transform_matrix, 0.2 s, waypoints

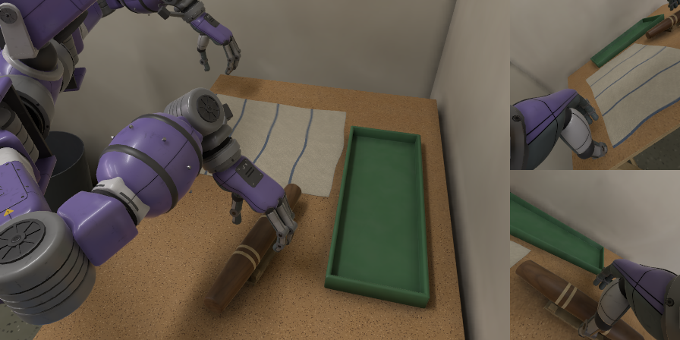R 497 -292 66, 0 0 -100, 82 -57 0, 73, tips 15 2 125, 21 90 125, 4 90 125, -12 91 122. L 462 283 84, 0 0 -100, -92 40 0, 45, tips 15 -17 124, 21 -76 125, 4 -77 125, -12 -77 122. Camera 421 -808 604, 10 78 -62, 99 -13 0
right matrix: 0.574 0.819 -0.002 0.497 0.819 -0.574 -0.002 -0.292 -0.003 0.000 -1.000 0.066; gripper: 0.073; thumb: 0.015 0.002 0.125; index: 0.021 0.090 0.125; middle: 0.004 0.090 0.125; ring: -0.012 0.091 0.122
left matrix: -0.396 -0.918 0.004 0.462 -0.918 0.396 -0.001 0.283 -0.001 -0.004 -1.000 0.084; gripper: 0.045; thumb: 0.015 -0.017 0.124; index: 0.021 -0.076 0.125; middle: 0.004 -0.077 0.125; ring: -0.012 -0.077 0.122

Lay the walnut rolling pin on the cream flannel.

right matrix: 0.573 0.820 0.000 0.498 0.820 -0.573 -0.001 -0.292 -0.001 0.001 -1.000 0.042; gripper: 0.066; thumb: 0.015 0.004 0.125; index: 0.021 0.085 0.125; middle: 0.004 0.084 0.125; ring: -0.012 0.086 0.122
left matrix: -0.396 -0.918 0.004 0.463 -0.918 0.396 -0.001 0.283 -0.001 -0.004 -1.000 0.084; index: 0.021 -0.077 0.125; ring: -0.012 -0.078 0.122
